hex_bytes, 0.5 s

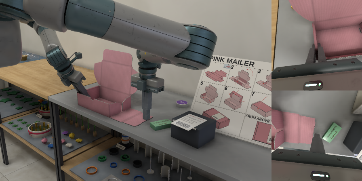R 48 457 992, 0 100 0, 76 0 -65, 0. L -234 460 1218, 36 83 42, 76 0 -65, 9. Base. Camera 492, 0 33 94, 100 -1 0

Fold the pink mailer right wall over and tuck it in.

7F77988C08747F081DFFF800800800800800800FFD800800800
